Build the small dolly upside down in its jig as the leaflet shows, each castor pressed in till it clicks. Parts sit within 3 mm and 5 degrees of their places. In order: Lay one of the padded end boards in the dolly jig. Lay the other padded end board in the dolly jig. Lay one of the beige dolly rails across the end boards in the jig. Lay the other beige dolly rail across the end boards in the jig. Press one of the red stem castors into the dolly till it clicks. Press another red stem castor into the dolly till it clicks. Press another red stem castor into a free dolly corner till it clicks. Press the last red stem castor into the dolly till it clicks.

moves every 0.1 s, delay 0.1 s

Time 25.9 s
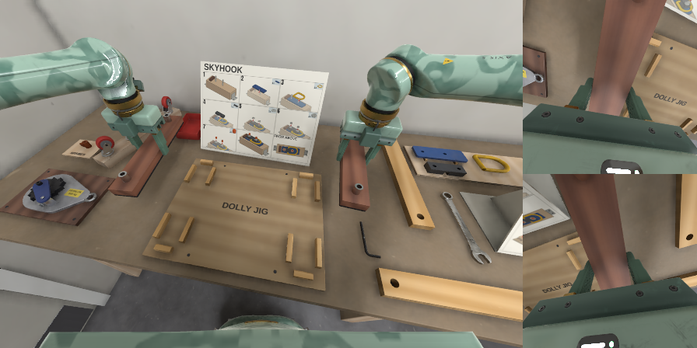C550 R557594337501600502597500474056e611526291 L430594345499600500599501489056e386531288 E500550

R458508463499497501500 L532513469500502500500
R459515465500496500500 L528524473500503500500
R462522468500496500500 L522533479499503499500
R470533474499497501500 L514538486499503499500
R478541481499497501500 L508538492
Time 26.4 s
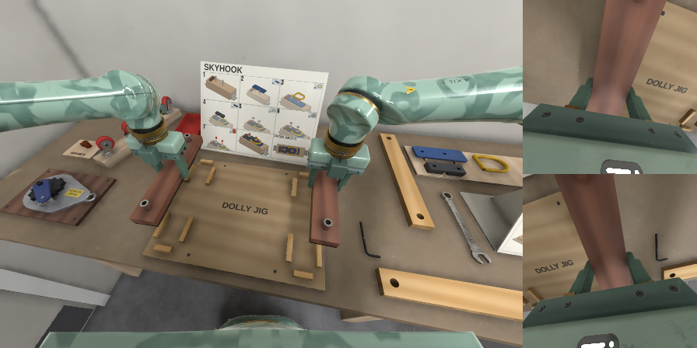C550 R537602320501600502598500480056e602531298 L444606332500600500599500485056e388537290 E500550

R488539489 L505532496
R496530495 L502523498
R500516498 L500511499
L500503500501501500500
hold
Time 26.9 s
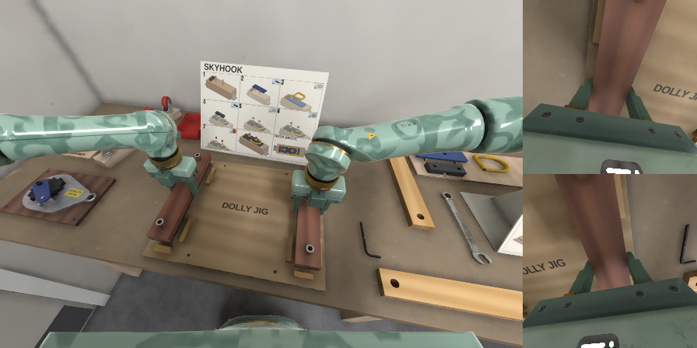C550 R533617316500600501598500482056e599538300 L445619330500600500599500483056e389543291 E500550

R499499499500499500500 L500498499500500500500
hold
hold
hold
R500505500 L500506499
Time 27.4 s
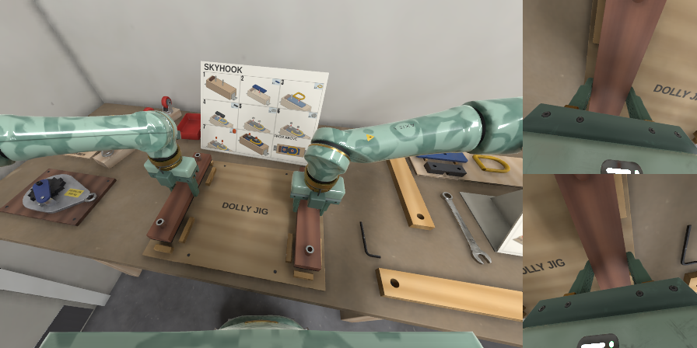C550 R533618316500600501598500483056e599538301 L445619330500600500599500483056e389543291 E500550

R500512501 L500514499
R500514501501500500500 L499516499
R500512501 L500513499
R500511499 L500511499
R500510499 L500510499
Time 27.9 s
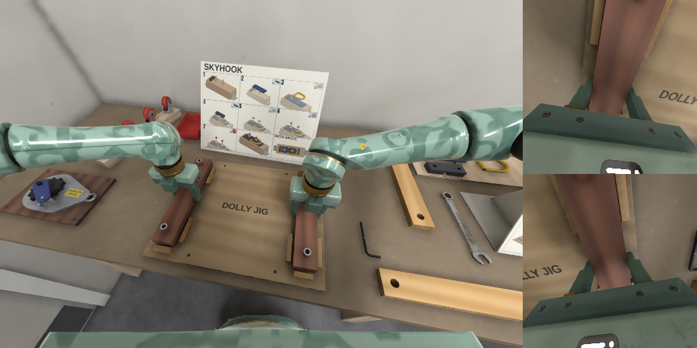C550 R532624317500600503598500482056e598542302 L445626330500600500599500483056e390547292 E500550

R500507499 L500506500
hold
hold
R500501500501500500515 L500502499500500500515
hold
hold
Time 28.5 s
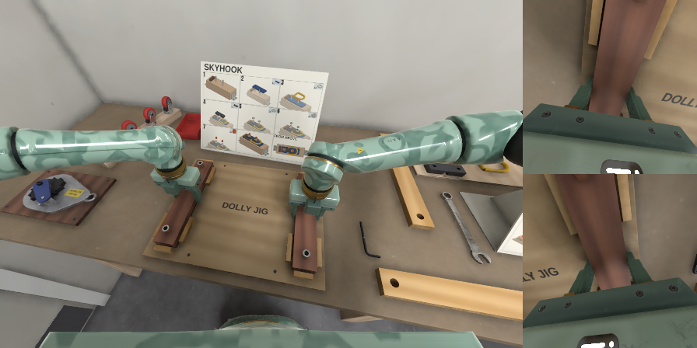C550 R532626317500600501598501483071e598544302 L445628330500600500599500483071e390548292 E500550

R500500499 L500499500
hold
hold
hold
R500487500500500500504 L500494499
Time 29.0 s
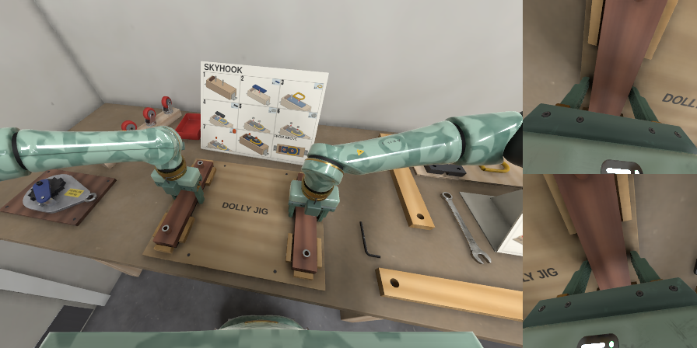C550 R532626317500600502598501483071e598544302 L445628330500600500599500483071e390548292 E500550

R500474500500502500500 L500489499
R502465500500512500500 L500485500
R504463502500523500500 L500484500500501500500
R509462504499529500500 L500481499500504500500
R514462506499530499500 L500478500500507500500
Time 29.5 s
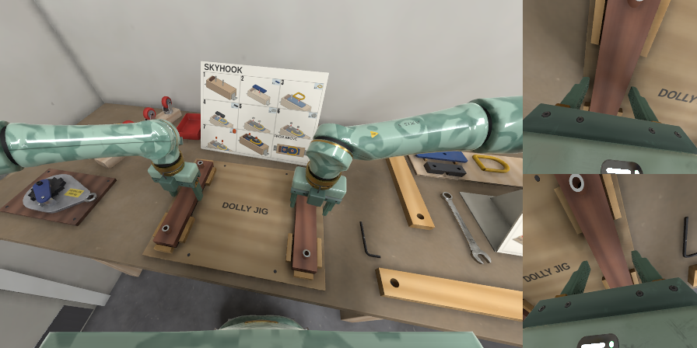C550 R533612317500600502592501462075e602535299 L445622330500600500598500482071e389544291 E500550

R520466509500531499500 L500476500500509500500
R525471512500531500500 L500474500500510500500
R531478514500530500500 L500474499500511500500
R535483516500531500500 L500473499500511500500
R536490517500531500500 L500474499500511500500
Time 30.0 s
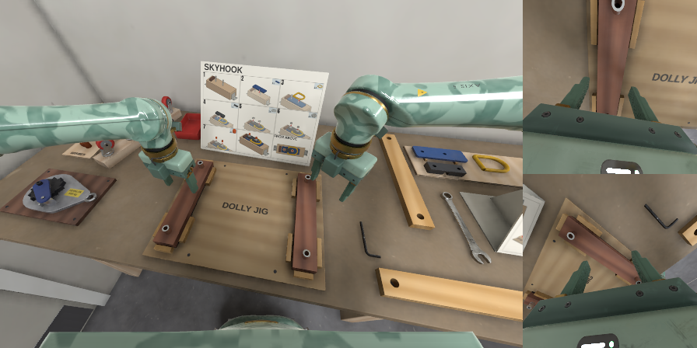C550 R546597323500600501558501419075e612530291 L445609330500600500594500465071e387538290 E500550

R536493517500530500500 L500474500500511500500
R537497517500530499500 L500475500500511500500
R537498517500530499500 L500476500500510500500
R538500517500531500500 L500479499500509501500
R538500518500531500500 L500482499500507501500
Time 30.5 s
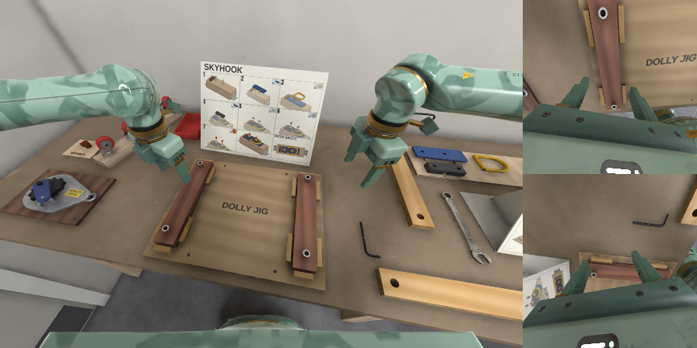C550 R566594332500600500506500400075e620532283 L445596330500600500585500448071e387533289 E500550

R538500518500531499500 L501486499499506500500
R537499518500530499500 L500489500500504500500
R537499518500530500500 L500494500500502500500
R537500517501530500500 L500498499500501500500
R538500517501531499500
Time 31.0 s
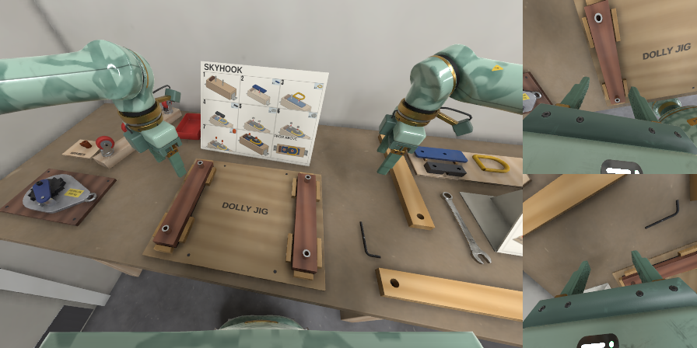C550 R585594341499600500452500412075e623534279 L445590330500600500581500441071e387530288 E500550

R537500517500530499500
R537500518500530500500
R537502518501530500500
R537505518501531499500 L500499500
R536509517501531499500
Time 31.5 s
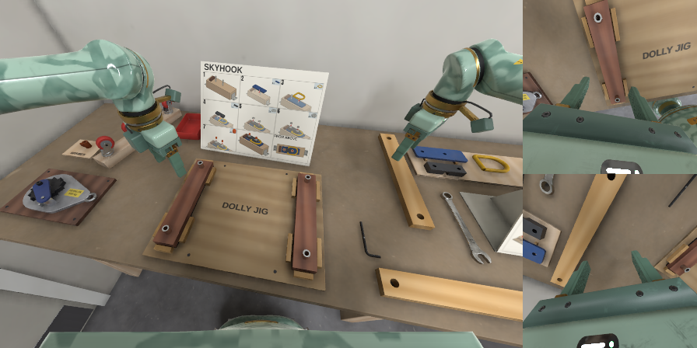C550 R605595350499600500413499450075e623536280 L445591330500600500581500441071e387531288 E500550

R534514516501530499500
R532520515501530499500
R525527512500530499500
R517532509501528500500
R508531505501520500500
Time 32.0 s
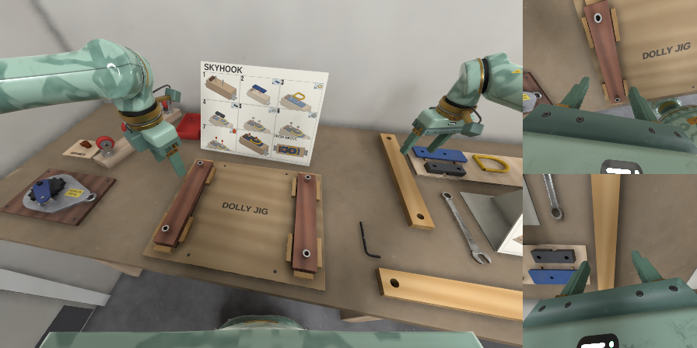C550 R621605357500600500400500503075e618543286 L445590330500600500581500441071e387530288 E500550

R502526501501511499500
R500515500
hold
R499500500
hold
